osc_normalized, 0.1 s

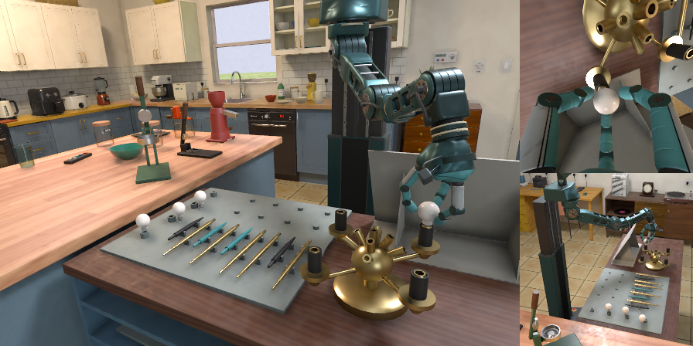R 572 311 176, -19 -17 -97, -73 -64 26, 44, tips 0 -31 152, 26 15 152, -26 15 152. Base. Camera 1280 329 481, -82 -48 -31, -49 87 -6

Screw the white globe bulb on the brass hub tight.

[-0.003, -0.002, 0.001, 0.000, -0.001, 0.281, 0.31, 0.000, 0.000, 0.000, 0.000, 0.000, 0.000, 0.000, 0.000, 0.000, 0.000, 0.000, 0.000]
